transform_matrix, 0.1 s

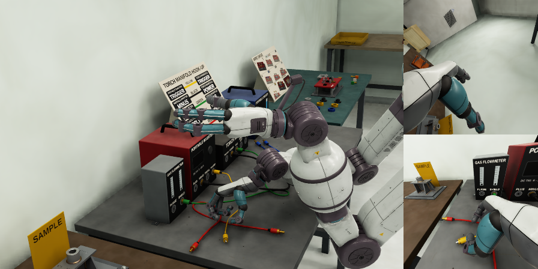R 699 47 46, 16 57 -81, 94 -33 -5, 19, tips 24 31 133, 25 86 135, 9 54 93. L 693 376 548, 95 -31 10, -31 -95 -2, 119, tips 21 14 152, 30 -130 154, 6 -130 154. Base. Camera 466 1378 881, 20 -91 -36, -98 -20 -4
right matrix: 0.298 0.941 0.160 0.699 0.751 -0.335 0.569 0.047 0.589 -0.050 -0.807 0.046; gripper: 0.019; thumb: 0.024 0.031 0.133; index: 0.025 0.086 0.135; middle: 0.009 0.054 0.093
left matrix: -0.098 -0.311 0.945 0.693 0.011 -0.950 -0.311 0.376 0.995 -0.020 0.097 0.548; gripper: 0.119; thumb: 0.021 0.014 0.152; index: 0.030 -0.130 0.154; middle: 0.006 -0.130 0.154
base: 0.000 0.000 0.000

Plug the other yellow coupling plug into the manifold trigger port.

right matrix: 0.236 0.961 0.143 0.679 0.751 -0.273 0.602 0.039 0.617 -0.035 -0.786 0.051; thumb: 0.024 0.031 0.134
left matrix: -0.098 -0.310 0.946 0.693 0.011 -0.951 -0.310 0.376 0.995 -0.019 0.096 0.547; thumb: 0.021 0.013 0.152
